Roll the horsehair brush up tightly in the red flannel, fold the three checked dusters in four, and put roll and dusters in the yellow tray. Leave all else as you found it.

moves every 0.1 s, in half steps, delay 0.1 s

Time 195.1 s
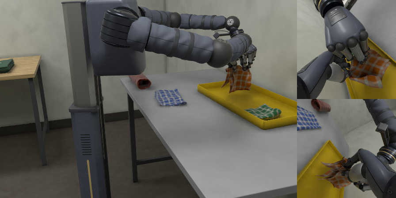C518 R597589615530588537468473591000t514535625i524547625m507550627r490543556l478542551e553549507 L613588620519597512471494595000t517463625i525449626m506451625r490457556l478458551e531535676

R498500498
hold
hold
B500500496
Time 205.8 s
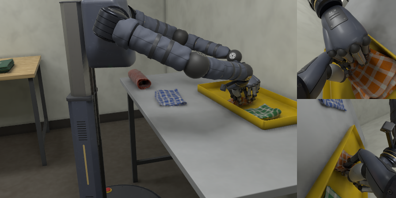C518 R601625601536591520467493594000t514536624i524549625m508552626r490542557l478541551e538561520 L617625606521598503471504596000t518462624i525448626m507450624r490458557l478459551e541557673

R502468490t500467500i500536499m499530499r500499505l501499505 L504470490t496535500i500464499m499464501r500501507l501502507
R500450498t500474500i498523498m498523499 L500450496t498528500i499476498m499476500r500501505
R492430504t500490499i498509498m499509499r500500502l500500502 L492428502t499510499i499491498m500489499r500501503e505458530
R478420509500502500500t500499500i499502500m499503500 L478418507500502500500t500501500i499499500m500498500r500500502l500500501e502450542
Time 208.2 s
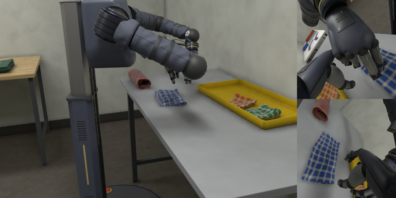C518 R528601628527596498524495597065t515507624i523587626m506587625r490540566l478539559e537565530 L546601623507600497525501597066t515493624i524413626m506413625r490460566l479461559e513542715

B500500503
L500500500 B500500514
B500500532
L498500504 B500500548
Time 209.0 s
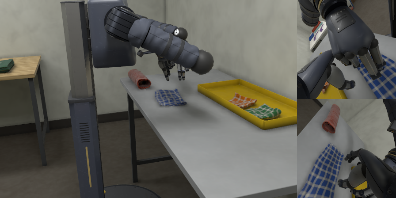C518 R517601647527596505499495600065t515507624i523587626m506587625r490540566l478539559e549565552 L535601647507600499501501600066t515493624i524413626m506413625r490460566l479461559e483542726

B500500537
B500500519
R501500496
L503500497
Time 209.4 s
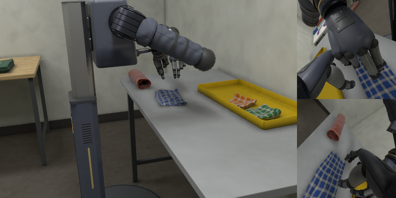C518 R514601650526596506494495600065t515507624i523587626m506587625r490540566l478539559e551565559 L532601651507600499495501600066t515493624i524413626m506413625r490460566l479461559e473542728

hold
R500500500
hold
hold
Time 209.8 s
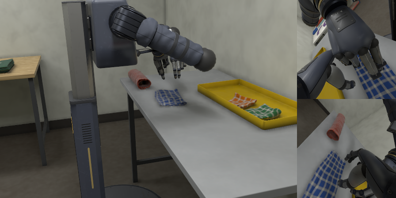C518 R514601650526596506494495600065t515507624i523587626m506587625r490540566l478539559e551565558 L532601651507600499496501600066t515493624i524413626m506413625r490460566l479461559e474542728

hold
R500504500 L500504500
R498522501500502500500 L498522499500502500500
R497544503500504500500 L498544501500504500500
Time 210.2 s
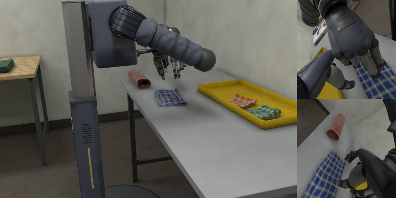C518 R514603650526596506495495600065t515507624i523587626m506587625r490540566l478539559e551566558 L532603651507600499496501600066t515493624i524413626m506413625r490460566l479461559e474543728

R497560503500504500500 L498558501500504500500
R497564503500504500500 L496564501500504500500
R497554503500504500500 L496554501500504500500
R497540503 L498540501
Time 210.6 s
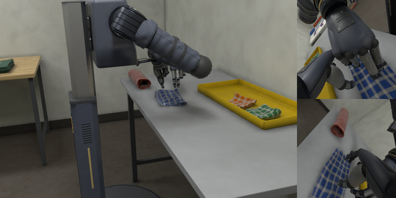C518 R513616651526596505498496600065t515507624i523587626m506587625r490540566l478539559e547573557 L531616651507600499499501600066t515493624i524413626m506413625r490460566l479461559e475548727

R498522501 L498522499
hold
hold
L500498500
hold
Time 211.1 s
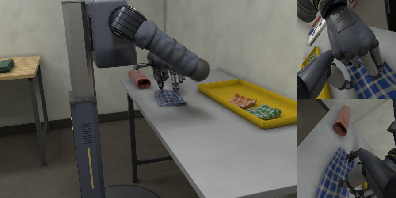C518 R513619651526596505498495600065t515507624i523587626m506587625r490540566l478539559e546574557 L531619651507600499500501600066t515493624i524413626m506413625r490460566l479461559e475549726

hold
R509516498499500504500t500505500i500496500m500495500 L504516499499498510500t500495500i500504500m500505500
R518534496500498508500e505498481 L511534499499496518500
R518542494499496510500i500496500m500495500 L511542497499498518500i500504500m500505500
R514540495498498508500t500504500i500496500m500495500 L509540498500498515500t500496500i500505500m500505500
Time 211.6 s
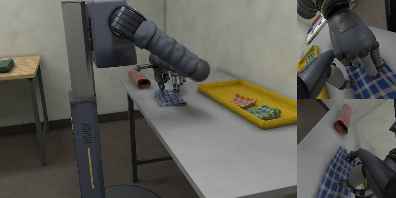C518 R516625650522598505497496600056t515511624i523583626m506582625r490540566l478539559e546574554 L532625651497600499498501600057t515489624i524417626m506418625r490460566l479461559e479552723

R507532498499500504500t500504500i500496500m500495500 L502534499t500496500i500505500m500505500
R500524500t500504500i500496500m500495500 L500524500t500496500i500505500m500505500e510506494
R498512499t500504500i500495500m500495500 L498514499500500500500t500496500i500505500m500505500
R501506498i500495500m500495500 Lt500496500i500505500m500505500
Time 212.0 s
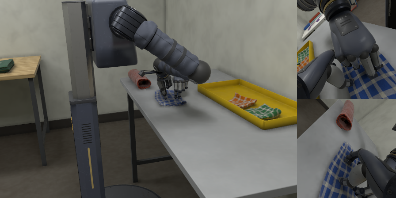C518 R516629650520598504497496600049t514514624i523579626m506577625r490540566l478539559e545576553 L533629651493600499497501600049t515486624i524422626m506423625r490460566l479461559e482554722

Rt502504500i500494500m500495500 Li500505500m500505500
Rt502505500i500494500m500495500 Lt500495500i500506500m500505500
Ri500494500m500496500 Li500506500m500505500
R502506501t502505500i500494500m500496500 Lt500495500i500506500m500505500
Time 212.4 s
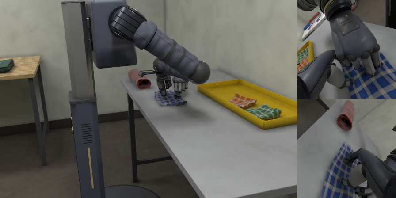C518 R516629650520598504497496600041t513516624i523573626m506570625r490540566l478539559e545576553 L533630650493600499497501600041t515484625i524429626m506428625r490460566l479461559e482554722

Rt502505500i500493499m500496500 Lt500495500i500506500m500505500
Rt502506500i500493499m500496500 Lt500494500i500506500m500505500
Ri500494500m500496500 Lt500494500i500506500m500505500
Rt502506500i500496500m500496500 Lt500493500i500506500m500505501
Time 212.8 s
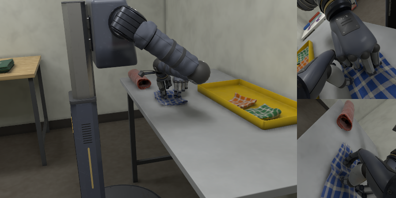C518 R516629650520598504497496600032t513519624i523566625m506565625r490540566l478539559e545576553 L533629651493600499497501600032t515482625i524436626m506434625r490460566l479461559e482554722

Rt502506500i500495500m500496500 Lt500493499i500506499m500505500
Rt502506500i500494500m500495500 Lt500492500i500506500m500505500
Rt501506500i500494500m500495500 Lt500493500i500506500m500505500
Rt501506500i500494500m500495500 Lt500494500i500505500m500505500
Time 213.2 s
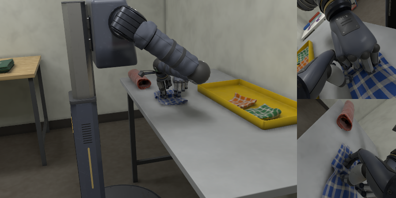C518 R516629650520598505497496600020t514525625i523560626m506559625r490540566l478539559e545576553 L533629651493600499497501600018t515475625i524444626m507441625r490460566l479461559e482554722

Rt501506500i500493500m500495500 Lt500492499i500507499m500505500
Rt501506500i500493499m500495500 Lt500492499i500506499m500505500
Rt501507500i500493499m500495500 Li500505499m500505500
Rt501507500i500493499m500495500 Lt499494500i500504499m500505500
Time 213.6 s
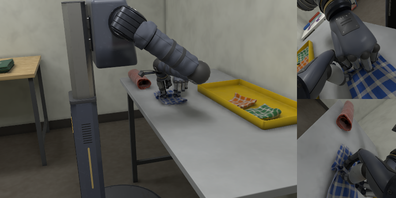C518 R516629650520598505497496600009t514530625i523554626m506554625r490540566l478539559e545576553 L533630651493600499497501600007t516470624i524449625m507446625r490460566l479461559e482554722

Rt501507499m500495500 Lt499494500m500505500
R502504499t501508500i500495499m500495500 L501502502t499499500m500506500
R502490499t502512497i499495498m500495497 L501490504t500489497i498504499m499505498
R502474499t504528490i496487495m499488493r500500498l501500498 L501474502t502473490i495512495m498512493r500500497l500499498
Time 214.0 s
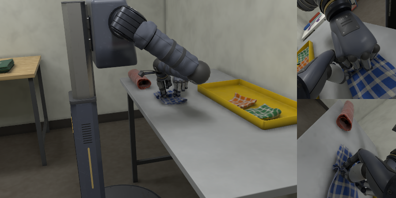C518 R516628650520598504497496600003t514533626i525550626m506551627r490540566l478539559e546576553 L533629651493600499497501600002t516468625i525451625m507451626r490460566l479461559e481554722

R500464500t506542479i493480490m498480487r500500497 L502462501t504460481i493518491m497517488l501500497
R498464499t507544476i492478489m497477486l501500497 L498464499t505458477i493520489m498519487r500500497l501499497
R498478499r500500497 L500478500r500500497l501499498
Rr500500497l500500498 Lr500500497l500500498
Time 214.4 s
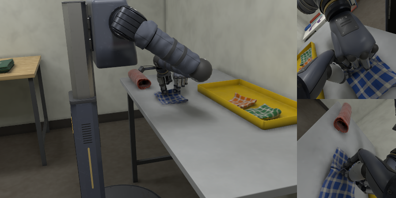C518 R517622650520598505497496600000t514536625i524548625m507552627r490540563l479540556e547573553 L533622651493600499497501600000t516465624i524451625m506450626r490460563l479460556e480551724

Rm497477485r500500497l500500498 Li493521489m498520487r500500497l500500498
Rr500500497l500500498 Lt505459478r500500497l500500498
Rl500501498 Ll500499498
Rr500501497l500501498 Lm498521487r500499497l500499498
